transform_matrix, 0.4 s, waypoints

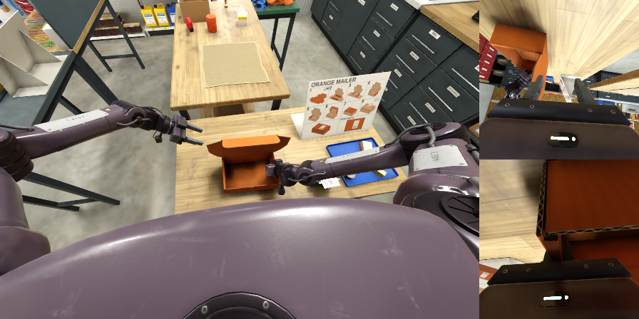R 425 -225 28, 57 -2 -82, 4 100 0, 9. L 547 103 180, -3 -77 -64, 100 1 -7, 62. Base. Head -9 63. Camera 117 -8 762, 45 -7 -89, -15 -99 0
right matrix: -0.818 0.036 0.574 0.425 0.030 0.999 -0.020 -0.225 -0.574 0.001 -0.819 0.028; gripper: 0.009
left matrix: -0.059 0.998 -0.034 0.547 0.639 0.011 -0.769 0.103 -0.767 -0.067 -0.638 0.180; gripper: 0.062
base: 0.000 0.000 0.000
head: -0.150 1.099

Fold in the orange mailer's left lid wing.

right matrix: -0.808 0.032 0.589 0.426 0.025 0.999 -0.020 -0.226 -0.589 -0.001 -0.808 0.024; gripper: 0.000
left matrix: -0.059 0.998 -0.033 0.490 0.639 0.012 -0.769 0.071 -0.767 -0.067 -0.638 0.167
